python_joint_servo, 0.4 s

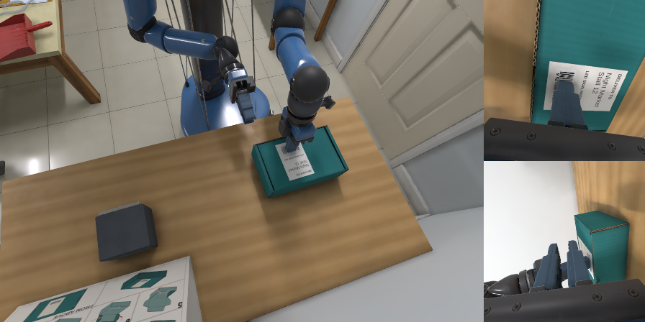R joints -30 -24 131 -65 -50 -29, 469 -171 132, 96 -26 -12, -12 3 -99, 14. L joints -33 40 78 -4 -106 -73, 592 -101 86, 20 -6 -98, 94 -25 21, 0. Torso joints 584. Base. Camera 731 -400 699, -27 24 -93, 54 84 6
right.servo_j([-0.519, -0.412, 2.282, -1.131, -0.880, -0.513])
right.gripper.move(0.014)
left.servo_j([-0.576, 0.690, 1.353, -0.064, -1.842, -1.282])
left.gripper.move(0.000)
torso.move(0.584)
base.move(0.000, 0.000, 0.000)

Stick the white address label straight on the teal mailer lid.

right.servo_j([-0.511, -0.419, 2.284, -1.130, -0.870, -0.512])
right.gripper.move(0.040)
left.servo_j([-0.572, 0.697, 1.359, -0.064, -1.855, -1.287])
left.gripper.move(0.012)
